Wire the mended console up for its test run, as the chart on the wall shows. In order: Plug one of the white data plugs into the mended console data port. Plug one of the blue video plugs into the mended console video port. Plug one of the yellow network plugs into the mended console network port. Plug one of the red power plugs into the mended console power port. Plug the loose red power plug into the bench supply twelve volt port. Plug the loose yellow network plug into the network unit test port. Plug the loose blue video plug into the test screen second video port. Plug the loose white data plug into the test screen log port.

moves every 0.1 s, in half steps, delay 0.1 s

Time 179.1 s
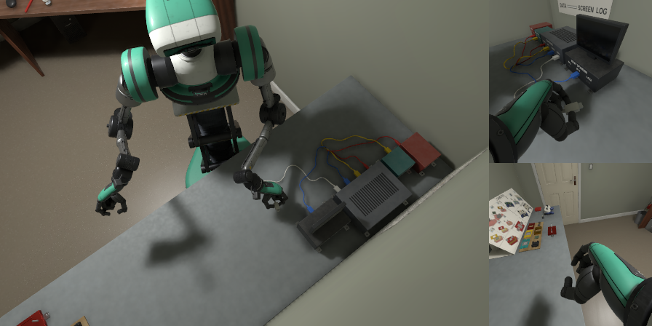C567 R361805328510577437401500485014t518527606i517568608m506543574r490540566l479539560e349816425 L518851348519586453409497459006t518468607i518440608m507455562r490457556l478458551e511821440

L563536516504462502500
L546534499504472500500
L531528486502482500500t500493496i502510495
L515520483500490500500t500492496i502511494
L507510490
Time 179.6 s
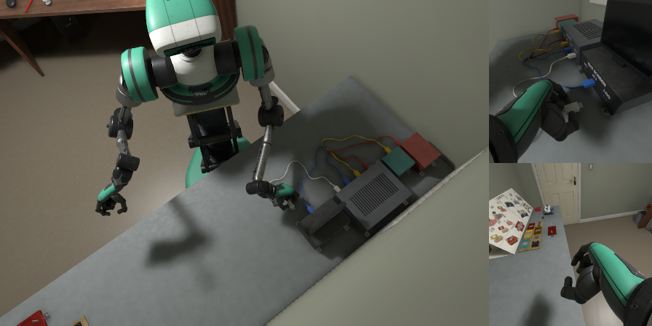C567 R361805328510577437401500485014t518527606i517568608m506543574r490540566l479539560e349816425 L529860348528587460421497439006t518468607i518440608m507455562r490457556l478458551e509819435

Lt500493497i502510495
Lt499496498i501507497
Lt499497498i501506497
Lm500500501
hold
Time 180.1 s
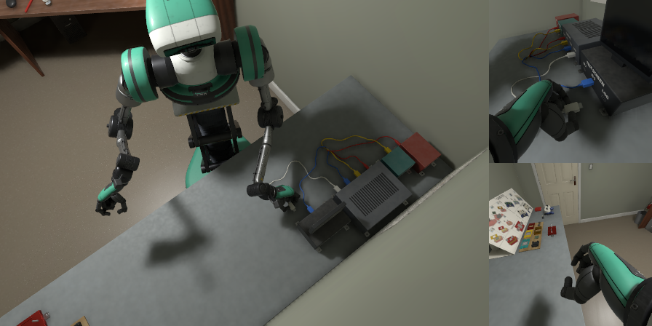C567 R361805328510577437401500485014t518527606i517568608m506543574r490540566l479539560e349816425 L530860348528587460421497439006t518468607i518440609m507455563r490457556l478458551e508819435

Lr500500501
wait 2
L509500487502498498500
L520502471502496498500
L525500464
L522502467500498498500i502507496
L520500473t500496497i502508495r500500499
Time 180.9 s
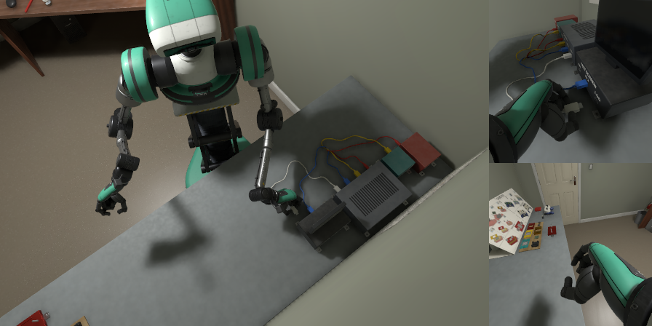C567 R361805328510577437401500485014t518527606i517568608m506543574r490540566l479539560e349816425 L534860342530587461422499437006t518468607i518440609m507455563r490457557l478458551e508816428

L515498479t499497498i501507496m500500499
L509498487
Li501506497
Lm500500501
hold
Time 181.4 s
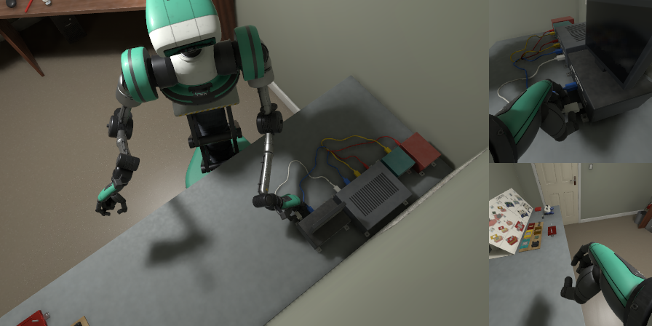C567 R361805328510577437401500485014t518527606i517568608m506543574r490540566l479539560e349816425 L536860338531587461422499437006t517468607i518440608m507455563r490457556l478458551e507814425

hold
hold
L504500498
L504500496
L506498494
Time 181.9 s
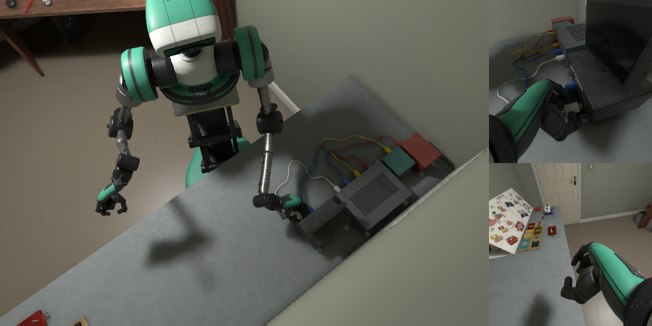C567 R361805328510577437401500485014t518527606i517568608m506543574r490540566l479539560e349816425 L537861338531587461422499437006t517468607i518440608m507455564r490457556l478458551e508813425

L505498492
L507500492
L505500492
L504498494500500500500t501497498i501507496
L502498494i501508496
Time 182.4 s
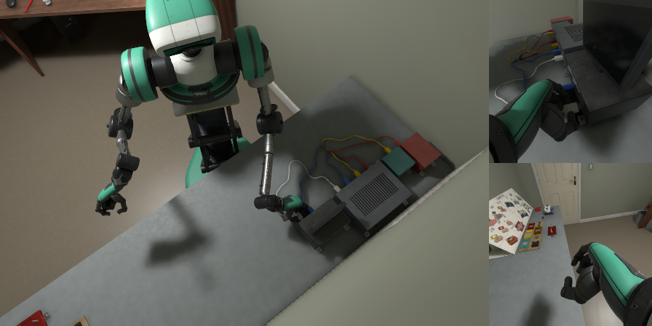C567 R361805328510577437401500485014t518527606i517568608m506543574r490540566l479539560e349816425 L538861337531587461422499437006t516468606i518439608m507455564r490457556l478458551e507812423

Lt502496498i501509495m500500499
Lt502495498i502510495
Lt502494497i502511494
Lt502493497i502512494r500499500
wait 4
L502500498
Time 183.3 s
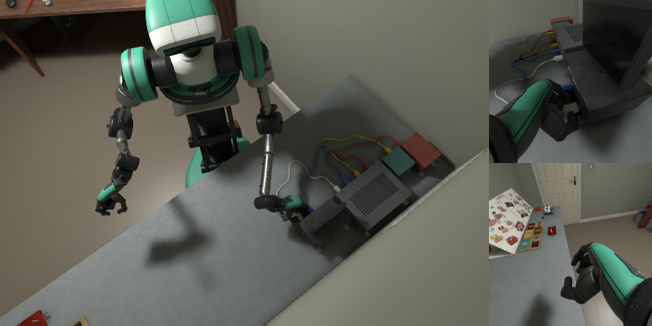C567 R361805328510577437401500485014t518527606i517568608m506543574r490540566l479539560e349816425 L538861337531587462422499437006t516468606i518439608m507455563r490457556l478458551e507812423

L500498500
L500498498
L500496496
L498494494
L496492494
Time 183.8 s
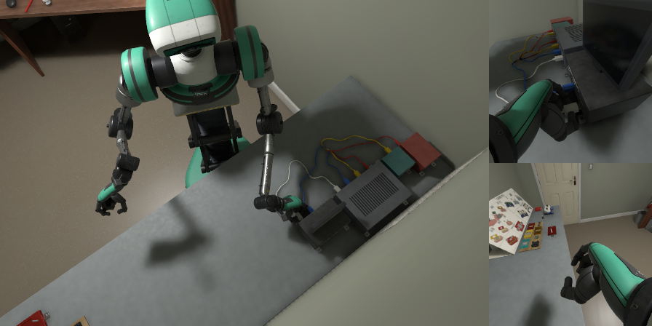C567 R361805328510577437401500485014t518527606i517568608m506543574r490540566l479539560e349816425 L537860337531587462422499437006t517468607i518440608m507455563r490457556l478458551e507812423

hold
hold
hold
L504500498
L506500498
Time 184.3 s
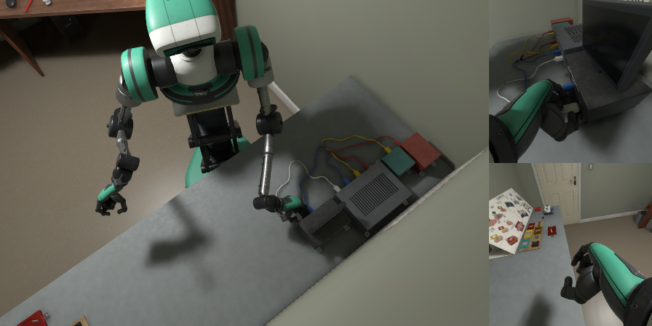C567 R361805328510577437401500485014t518527606i517568608m506543574r490540566l479539560e349816425 L537860337530587462422499437006t517468607i518440608m507455563r490457556l478458551e507812423

L506502496
hold
L506500494
hold
hold
